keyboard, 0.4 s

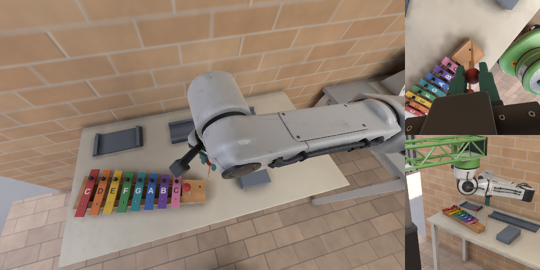R 21 393 148, 1 100 0, 82 -1 -57, 22. Base. Camera 1422, 0 86 51, 100 0 0

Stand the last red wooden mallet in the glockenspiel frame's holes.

> a26 f5 s19 x22
